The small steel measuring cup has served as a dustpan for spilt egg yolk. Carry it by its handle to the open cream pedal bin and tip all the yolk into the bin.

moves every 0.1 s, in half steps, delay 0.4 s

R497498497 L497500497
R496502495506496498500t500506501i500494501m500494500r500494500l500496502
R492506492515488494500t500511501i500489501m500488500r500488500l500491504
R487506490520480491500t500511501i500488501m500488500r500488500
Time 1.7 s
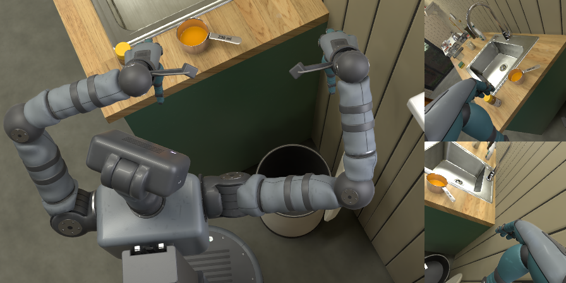C569 R529819404500600500492500600096t515488623i521606624m504606625r487607622l472604602e535812329 L434807397500600500508500400096t515512623i521394624m504394625r487393622l472396602e372778359

R485504491523478488500t500512500i500488500m500488500r500488500
R484502494525476487500t500512500i500489500m500488500r500488500l501495503
R484498494525476487500t500512500i500489500m500488500r500488500l501491503
R484496494524476485500t500513500i500489500m500488500r500488500l501486503
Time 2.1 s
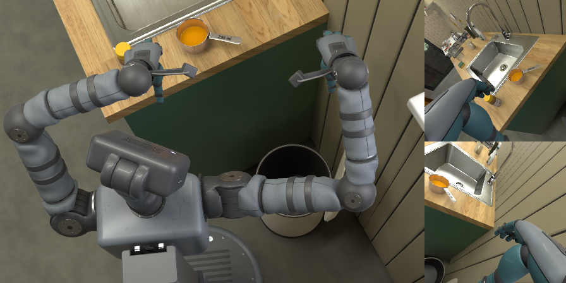C569 R528820403502600505488495599092t515493624i521599625m504601625r488601622l472600604e537816328 L434807397500600500508500400096t515512623i521394624m504394625r487393622l472396602e372778359

R484494494522476486500t500511500i500488500m500488500r500488500l500484501
R484492498522476486500t500510500i500488500m500488500r500488500l500488500
R483492501522474486500t500509500i500489500m500489500r500490500l500489500
R480492504522474486500t500508500i500494500m500495500r500495500l500495500
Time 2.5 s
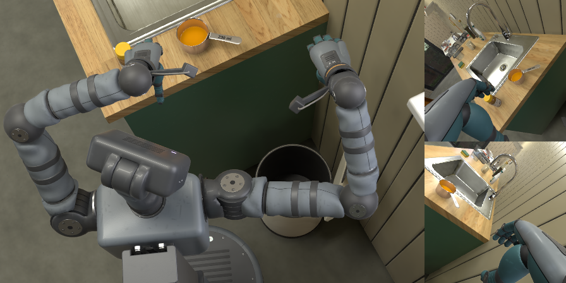C569 R525821403510596527467478592059t515510624i521583626m504584625r488584622l473590609e539827327 L434807397500600500508500400096t515512623i521394624m504394625r487393622l472396602e372778359

R480490504521476484500t500503500i500497500m500496500r500497500l500495500
R478490505521476482500t500503500
R475492508519474483500t500503499i500497499
R474494511518474481500t501509498i500494499m500497499
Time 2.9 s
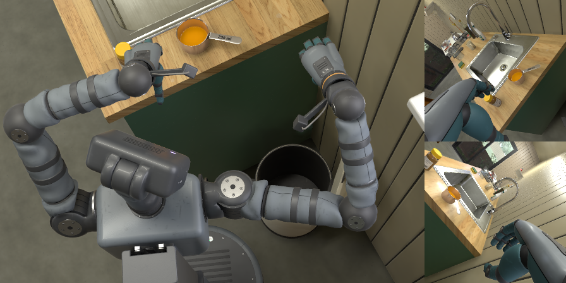C569 R522819404513588545447468578032t515522624i521569626m504570625r488570622l473573609e539830321 L434807397500600500508500400096t515512623i521394624m504394625r487393622l472396602e372778359

R473496514517476479500t500501500i500500499m500501500
R470498517517476479500i500502501m500501500
R467500519517474479500
R465504520516476478500
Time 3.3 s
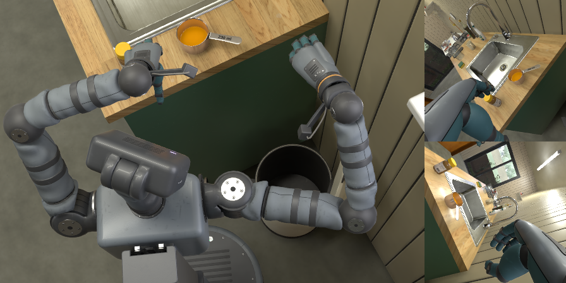C569 R517817407513578561429465561025t515526624i521566625m504567625r488568622l473570609e539833320 L434807397500600500508500400096t515512623i521394624m504394625r487393622l472396602e372778359

R465508520514476477500
R461510521514476477500
R460514524513478475500
R459518526513478475500
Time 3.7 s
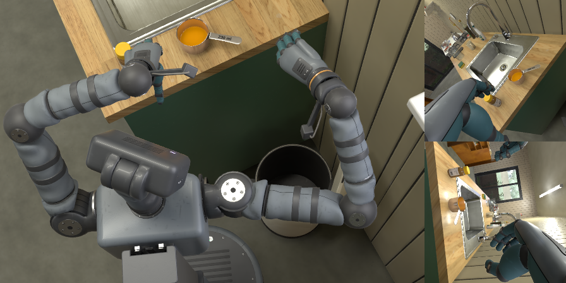C569 R511817412513567573413471541025t515527624i521567626m504568625r488568622l473570609e539834323 L434807397500600500508500400096t515512623i521394624m504394625r487393622l472396602e372778359

R456524525512478473500
R455528526510480472500
R455530526510480472500
R455532528509480470500
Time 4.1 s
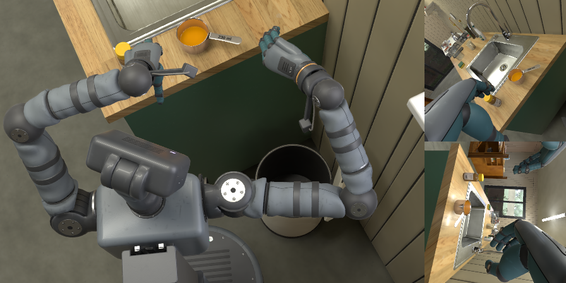C569 R503819418511557581404486523026t515527624i521567626m504568625r488568622l473570609e540834328 L434807397500600500508500400096t515512623i521394624m504394625r487393622l472396602e372778359

R456536525508482468500
R456538525508482468500
R456540524506484469500
R459544522506486469500
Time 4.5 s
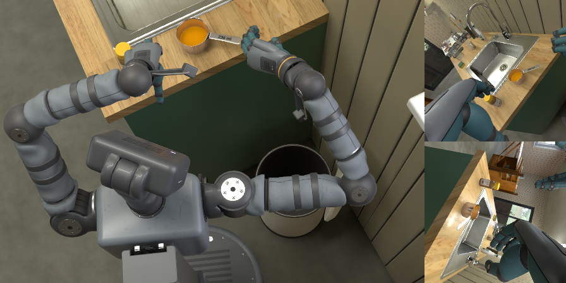C569 R493825425509548587400506506026t515527624i521567626m504568625r488568622l473570609e540834336 L434807397500600500508500400096t515512623i521394624m504394625r487393622l472396602e372778359

R461544521506486469500
R466538517504486470500
R472532512504490474500
R482520508502494484500
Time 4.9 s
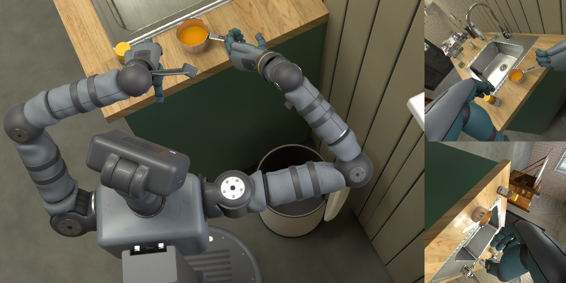C569 R484834431508541591405531495026t515527624i521567626m504568625r488568622l473570609e539834346 L434807397500600500508500400096t515512623i521394624m504394625r487393622l472396602e372778359

R492508501
hold
hold
R497498497502500499500
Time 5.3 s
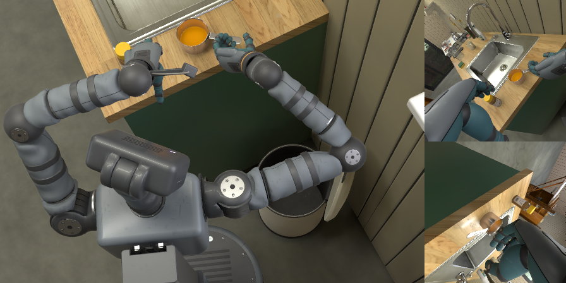C569 R477843436508537593414550488026t515527624i521567626m504568625r488568622l473570609e537836355 L434807397500600500508500400096t515512623i521394624m504394625r487393622l472396602e372778359

hold
R496502500501498497500
R488512503502496488500
R481522506501494478500
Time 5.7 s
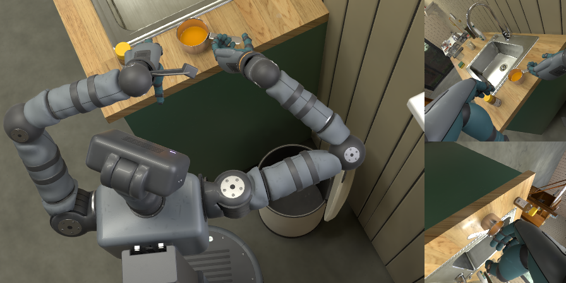C569 R477843436508537593415551487026t515527624i521567626m504568625r488568622l473570609e537836357 L434807397500600500508500400096t515512623i521394624m504394625r487393622l472396602e372778359

R475530508503492471500
R475532508504490468500
R479532507505490465500
R481532506505490465500
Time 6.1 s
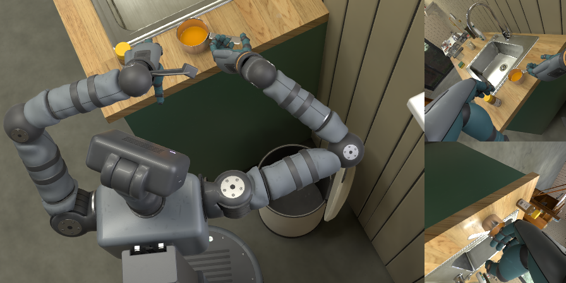C569 R476845437508535593419557486026t515527624i521567626m504568625r488568622l473570609e536836358 L434807397500600500508500400096t515512623i521394624m504394625r487393622l472396602e372778359

R483530505503490466500
R487528506503492466500e479498533
R490524507503492466500
R492522506503492466500
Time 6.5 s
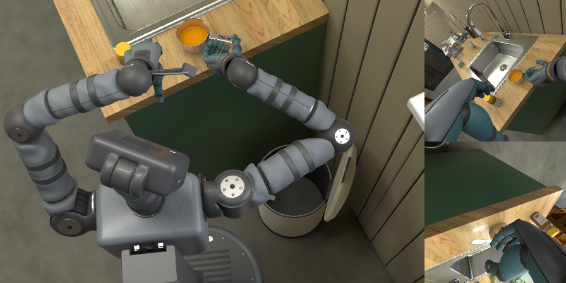C569 R471852439510530595437575483026t515527624i521567626m504568625r488568622l473570609e532838367 L434807397500600500508500400096t515512623i521394624m504394625r487393622l472396602e372778359

R493520505503492466500
R494518507503492466500
R497514508503492466500
R499512507504492468500
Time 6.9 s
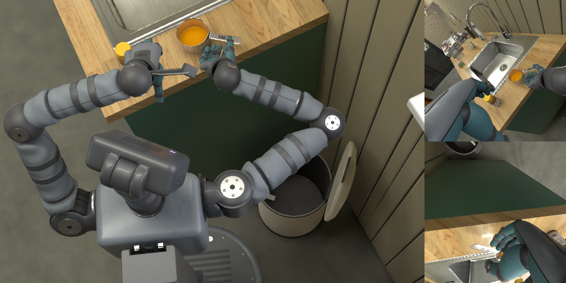C569 R469858441511526596457588481026t515527624i521567626m504568625r488568622l473570609e528838374 L434807397500600500508500400096t515512623i521394624m504394625r487393622l472396602e372778359

R501510506504494474500
R500508509503496481500
R502506519500496489500
R503504523
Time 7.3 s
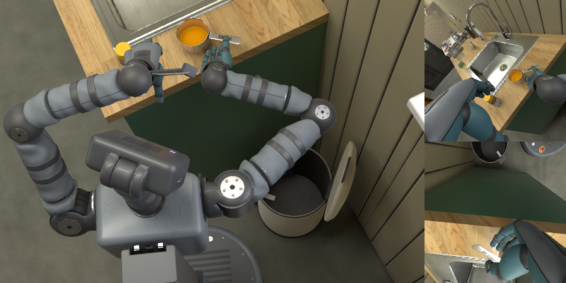C569 R468862443510520597486597481026t515527624i521567626m504568625r488568622l473570609e523839380 L434807397500600500508500400096t515512623i521394624m504394625r487393622l472396602e372778359

R501502513500500500500
hold
hold
hold
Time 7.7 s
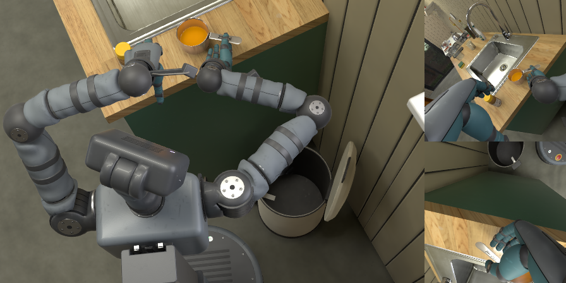C569 R469864447509518598499598482026t515527624i521567626m504568625r488568622l473570609e520839383 L434807397500600500508500400096t515512623i521394624m504394625r487393622l472396602e372778359

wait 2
R498498496
hold
R497498497
R497498497
hold
Rt500503500i500495499m500497500r500496500l500497500
Rt500505500i500493499m500495500r500495500l500495500
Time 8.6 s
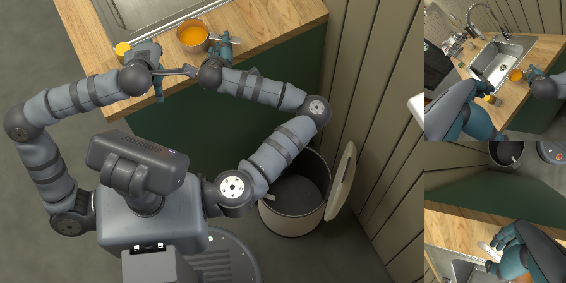C569 R469864448509518598498598482026t515527624i521567626m504568625r488568622l473570609e520839383 L434807397500600500508500400096t515512623i521394624m504394625r487393622l472396602e372778359

R499498498502500499500m500495500r500495500l500495500
R499498498504500500500t500504500i500495500m500495500r500495500l500495500
R498500496506500499500t500504500i500496500m500495500r500495500l500495500
R498500496506500499500t500504500i500496500m500495500r500495500l500495500
R498500496506500499500t500504500i500495500m500495500r500494500l500495500
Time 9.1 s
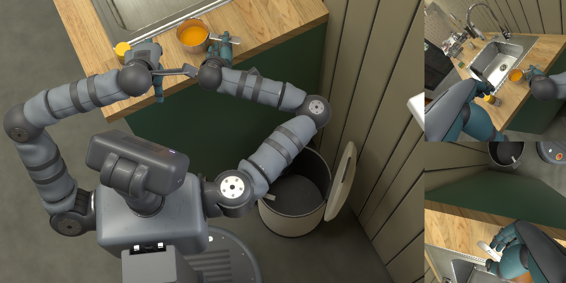C569 R469864448509518598498598483018t515530624i521562625m504564625r488564622l472567609e520839383 L434807397500600500508500400096t515512623i521394624m504394625r487393622l472396602e372778359

R497498497506498499500t500504500i500501500m500495500r500494500l500495500
R497500497t500504500i500501500m500495500r500494500l500495500
R499500498502500499500t500504500m500494500r500495500l500495500
Rt500504500i500501500r500499499
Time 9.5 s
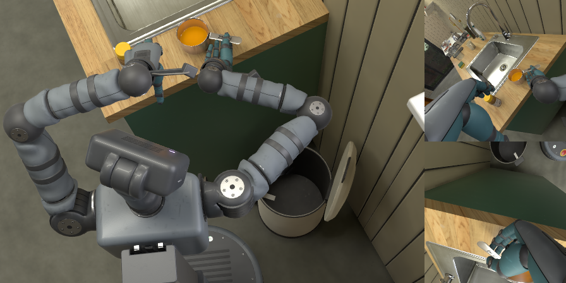C569 R469864448509513599498599487009t515534624i521558625m504559625r488559622l472561609e521840383 L434807397500600500508500400096t515512623i521394624m504394625r487393622l472396602e372778359

Rt500508497i500496498m500497498r500497499l500497500
R497494497t503524489i499487495m501494496r501496498
R497484497t505536479i499480491m501489493r501495498
R499472498t505536478i499482492m501486492r501493497
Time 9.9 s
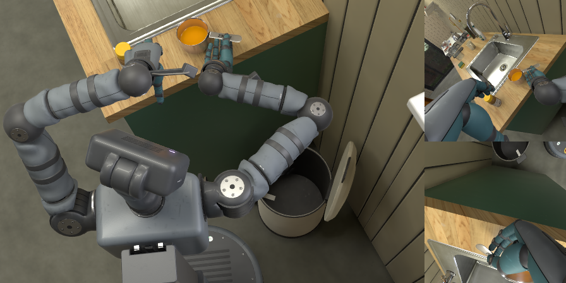C569 R469864448509511599499599489003t515538625i521558625m504553626r487553622l472555609e521840382 L434807397500600500508500400096t515512623i521394624m504394625r487393622l472396602e372778359

R503464497t505535479m501485491
R508460494m501484491
R517464493i500481491
R521470493
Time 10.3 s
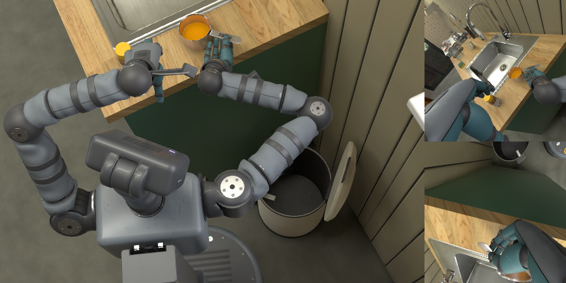C569 R469862448509511599499599489000t516543623i524554624m505555626r488552622l472552609e521840382 L434807397500600500508500400096t515512623i521394624m504394625r487393622l472396602e372778359

R513484494
R503494497i500480490m504487492r501498500
hold
hold
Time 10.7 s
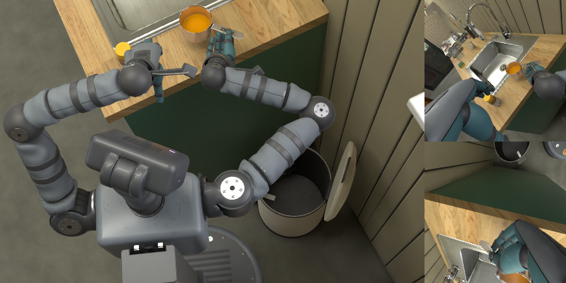C569 R472854447509511599499599489000t515543623i519555624m501553625r488549620l472552609e522837381 L434807397500600500508500400096t515512623i521394624m504394625r487393622l472396602e372778359

R488514498501490497500
R480530500500480496500
R480536500498478494500
R487536499498480494500t503534480m504486492
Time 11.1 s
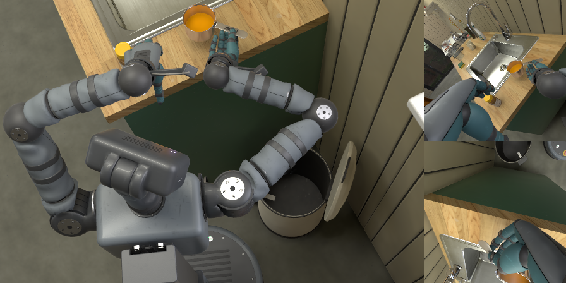C569 R473853447509511599499599489000t516543623i521554624m501553625r488549621l472552609e523836380 L434807397500600500508500400096t515512623i521394624m504394625r487393622l472396602e372778359

R493532499499488498500
R496524495
R497512497
hold
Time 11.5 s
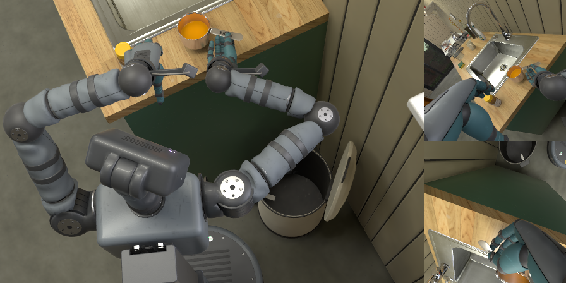C569 R469860448496512599505599488000t516543623i522554624m501553625r488549621l472552609e524838378 L434807397500600500508500400096t515512623i521394624m504394625r487393622l472396602e372778359

hold
R498500496
Rt502526486i498485493m502489494r500498499
Rt500509496i499495498m501496498r500499500
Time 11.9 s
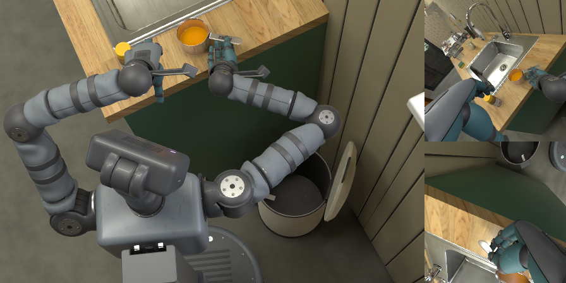C569 R469864448493512599505599488000t516543623i522554624m503553625r488549621l472552609e525840377 L434807397500600500508500400096t515512623i521394624m504394625r487393622l472396602e372778359

Rt500499500i501500500m499500500r500501500l500501500
Rt500499500i501501500m499501500r500502500l500502500
Rt500499500i501502500m499502500r500503500l500503500
Rt500499500i500502500m500502500r500503500l500503500
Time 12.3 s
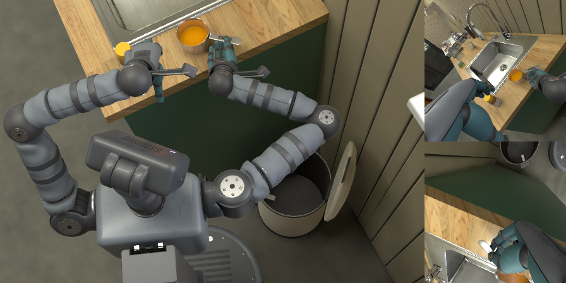C569 R469865448493512599505599488000t516543623i521554624m504554625r488549621l472552609e526840377 L434807397500600500508500400096t515512623i521394624m504394625r487393622l472396602e372778359

Rt500494500i500506500m500507499r500508500l500506500
Rt499487501i500511501m500511500r500514500l500511500
Rt499489501i500509501m501509500r500512500
Ri499505501r500509500l500508500
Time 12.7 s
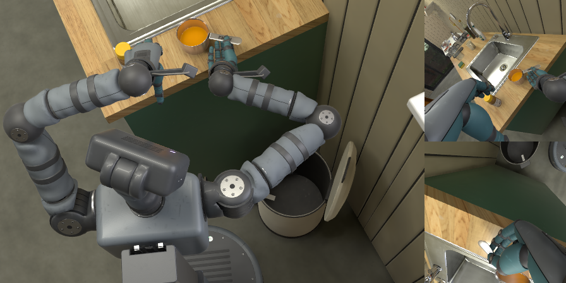C569 R469865448493512599505599488001t516540623i522556625m503556626r488551621l472554609e526840377 L434807397500600500508500400096t515512623i521394624m504394625r487393622l472396602e372778359

Ri499500500l501505500
Rt500499500
hold
hold
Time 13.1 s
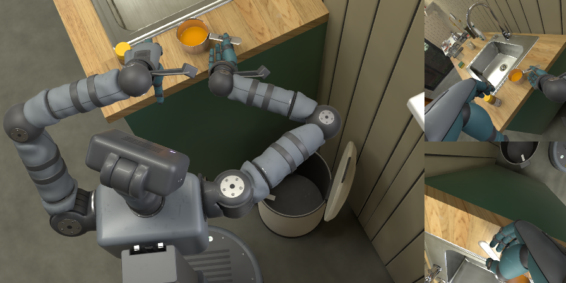C569 R469864448493512599505599488022t515529624i522567625m504566625r488564621l472565609e526840377 L434807397500600500508500400096t515512623i521394624m504394625r487393622l472396602e372778359

R497498499500504500500r499500500
R497498499498508501500
R498498501496514502500
R498498501497520503500
R496498502495522504500
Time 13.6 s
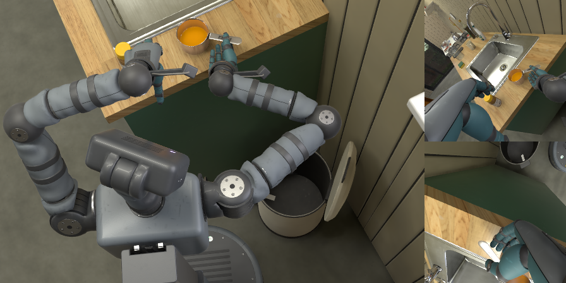C569 R469865448493512599505599488023t515528624i521566625m504566625r488567621l473569609e526840377 L434807397500600500508500400096t515512623i521394624m504394625r487393622l472396602e372778359

R498496501495522504500
R498496501497518503500
R500498500498510501500
hold
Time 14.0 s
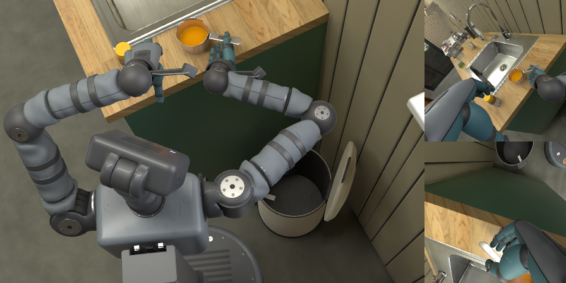C569 R469865448501514599503599486023t515528624i521566625m504566626r487566621l473569609e522840381 L434807397500600500508500400096t515512623i521394624m504394625r487393622l472396602e372778359

hold
hold
R497500497t500502500i500497500m500497500r500498500l500497500
R496500500503500501500t500504500i500495500m500495500r500496500l500495500
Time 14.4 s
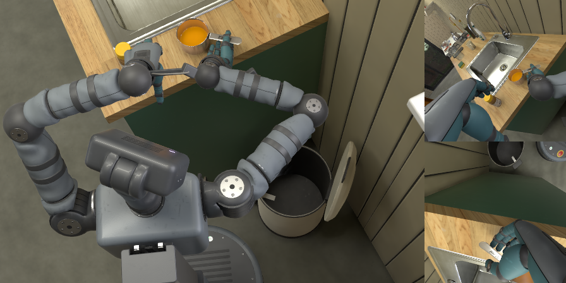C569 R470864449515518597498598483023t515528624i521566625m504566626r487566621l473569609e519840384 L434807397500600500508500400096t515512623i521394624m504394625r487393622l472396602e372778359

R497500499504500500500t500504500m500495500r500496500
R498500496504500500500t500504500i500495500m500494500r500496500l500495500
R498500496506502499500t500504500i500495500m500494500r500496500l500495500
R497500497506502499500i500495500m500494500r500496500l500495500
R497498497506500499500t500504500i500495500m500494500r500495500l500495500
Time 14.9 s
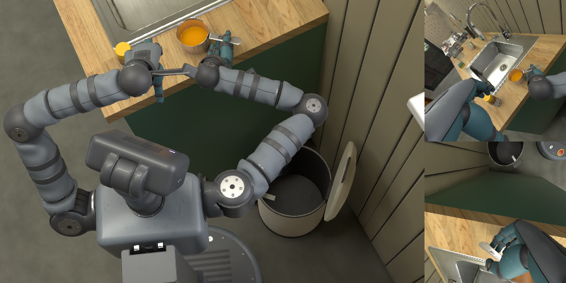C569 R470864449515516597497599484018t515530624i521563625m504563626r487564621l473565609e518840385 L434807397500600500508500400096t515512623i521394624m504394625r487393622l472396602e372778359

Rt499504500i500495500m500494500r500495500l500495500
R499498498504500498500t499504500i500495500m500499499r500495500l500495500
Rt500504500i500495500r500495500l500496500
Rr500496500
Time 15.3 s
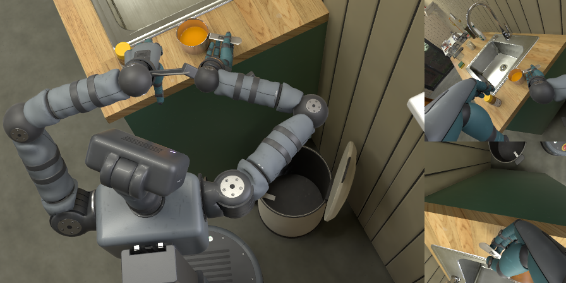C569 R470865449516513598498599487008t516534624i521558625m504557626r487560621l473560609e519841384 L434807397500600500508500400096t515512623i521394624m504394625r487393622l472396602e372778359

R497496497t502515494i499491496m500493498r501495499l500495500
R497486497t504530485i499484491m501489496r501495498l500495500
R499474498t506540476i498478487m501487494r501493497
R503464497i498479489r501493497
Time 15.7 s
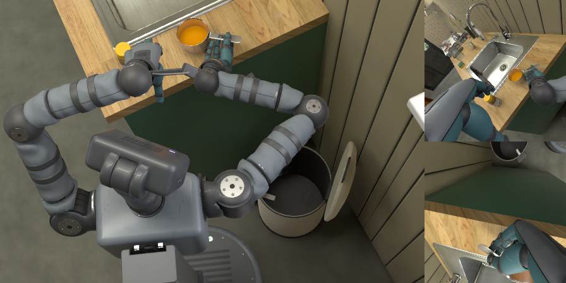C569 R470864449516510598498599490001t515538625i521553626m504555625r487554622l472554609e519841384 L434807397500600500508500400096t515512623i521394624m504394625r487393622l472396602e372778359

R508460494m500487493e507478495
R517462493501500502500t505537478r502492496
R520470491i498477488
R515484494
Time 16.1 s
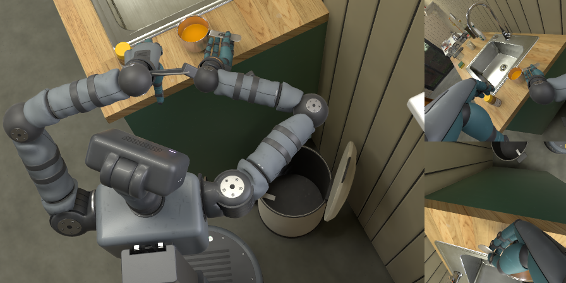C569 R470862449516510598498599490000t515540624i523551625m504553625r487554622l472549610e519840384 L434807397500600500508500400096t515512623i521394624m504394625r487393622l472396602e372778359

Rr501495498
hold
hold
R520494491
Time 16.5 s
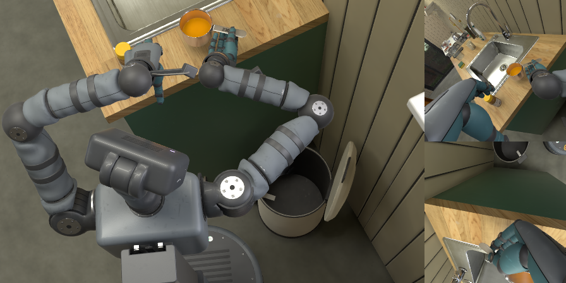C569 R474854448516510598498599490000t515541623i521552625m501552625r487552621l472549609e521836382 L434807397500600500508500400096t515512623i521394624m504394625r487393622l472396602e372777359

R546490485
R564490481501502502500
R569492479501504502500
R577494477500508500500m504487493r501494497
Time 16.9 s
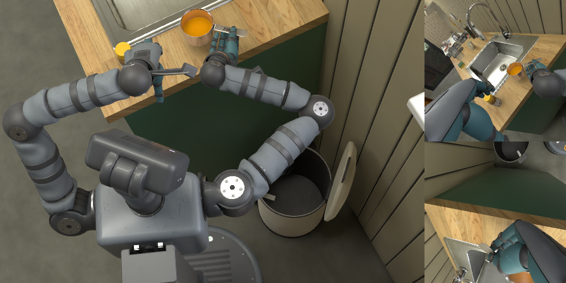C569 R474854448516510598498599490000t515541623i521552625m501552625r487552622l472549609e522836381 L434807397500600500508500400096t515512623i521394624m504394625r487393622l472396602e372777359

R586498476500510500500
R593504473500512500500
R597512471500516500500
R594522470500522500500
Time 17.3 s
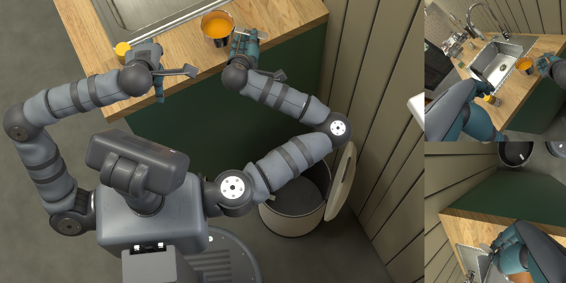C569 R490852444518510598497599490000t515541623i521552625m501552625r487552622l472549609e530836370 L434807397500600500508500400096t515512623i521394624m504394625r487393622l472396602e372777359

R589532470501526502500
R581544471501532502500e507506456
R573556473500536500500t505536479m504486492e504508474
R556568474500536500500
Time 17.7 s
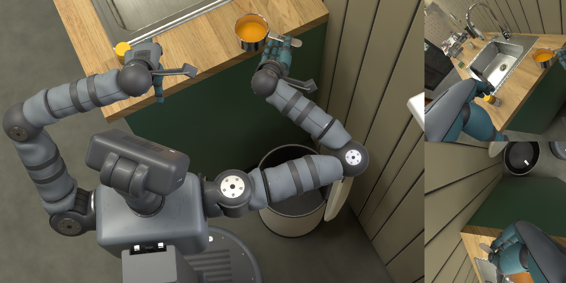C569 R512854438529511595497599490000t515541623i521552625m501552625r487552621l472549609e538836353 L434807397500600500508500400096t515512623i521394624m504394625r487393622l472396602e372777359

R539578474500536500500
R519590474500536500500 L498500496
R501596473500534500500
R485598471501528502500
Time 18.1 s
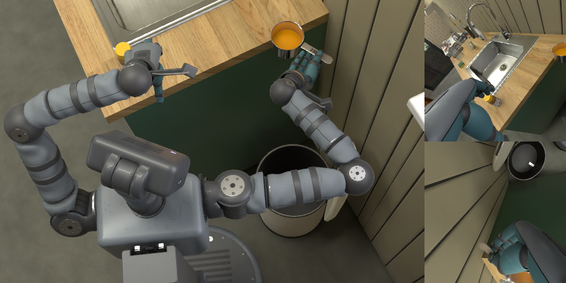C569 R530866432551511585494599491000t515541623i521552625m502552625r487552621l472549609e540836342 L434807397500600500508500400096t515512623i521394624m504394625r487393622l472396602e372778359

R475596467503522501500
R468592457501514502500e488524538
R465588450501508502500e487528530
R462580442503502501500e489532520
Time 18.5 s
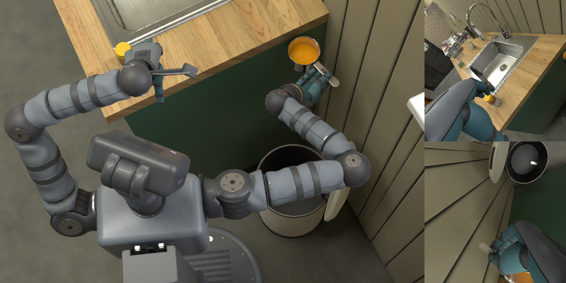C569 R535886426572510569493599493000t515540623i521552625m502552625r487552621l472549609e539840348 L434807397500600500508500400096t515512623i521394624m504394625r487393622l472396602e372778359

R464578433501498502500
R470570426498494501500
R476564419497492499500
R482556414496494500500
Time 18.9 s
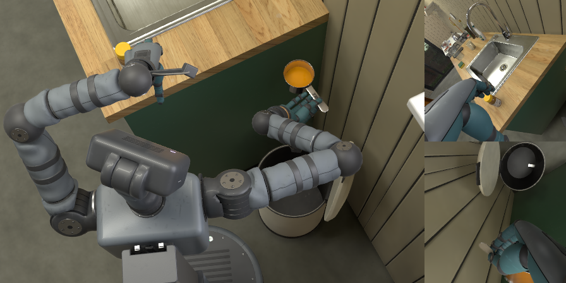C569 R528907417578510562492600494000t515540623i521552625m502552625r487552621l472549609e536846356 L434807397500600500508500400096t515512623i521394624m504394625r487393622l472396602e372778359

R490550411493496499500
R497542417493498499500t504536479m503485491
R503534422492500497500
R507528431494502496500
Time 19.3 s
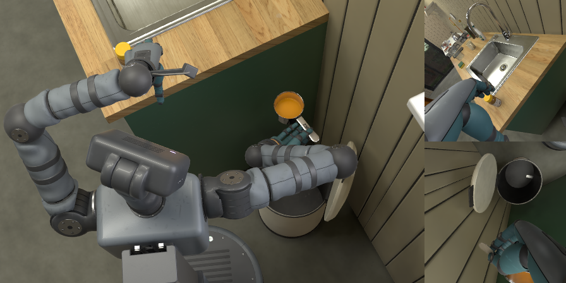C569 R523921402575510565493599492000t515540623i521552625m502552625r487552621l472549609e534853357 L434807397500600500508500400096t515512623i521394624m504394625r487393622l472396602e372778359

R508522444495504498500
R507512466
R502504488
hold
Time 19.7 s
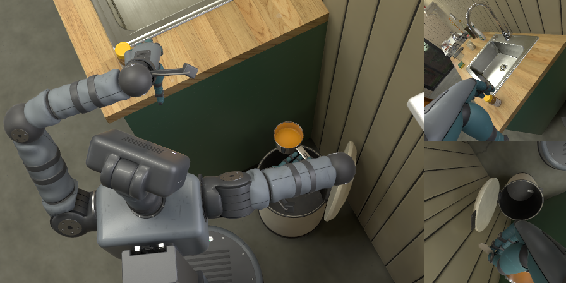C569 R522931384574513566495599486000t515540623i521552625m503552625r487552621l472549609e534859355 L434807397500600500508500400096t515512623i521394624m504394625r487393622l472396602e372778359

R497498499
hold
hold
R499500498
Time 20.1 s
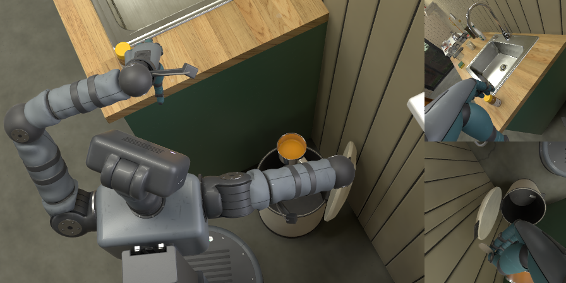C569 R524935376575514564496599484000t515540623i521552625m503552625r487552621l472549609e534861353 L434807397500600500508500400096t515512623i521394624m504394625r487393622l472396602e372778359

R499506498e499508507 L497506497e503508501
R497516499e499516507 L497516497e503518501
R497522499e499526503 L497526497e503526501
R499530498t503535480e500532500 L498532496e503532501
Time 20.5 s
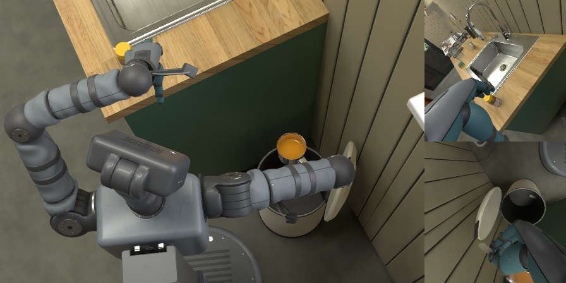C569 R523935376575514564495599484000t515540623i521552625m503552625r487552621l472549609e534861353 L434807397500600500508500400096t515512623i521394624m504394625r487393622l472396602e372778359

R497538499e499540498 L498538496e503538501
R497546499e498546501 L498546496e502542504
R499548498e496548502 L497550497e500544504
R499544498e498544501 L497546499e500544504
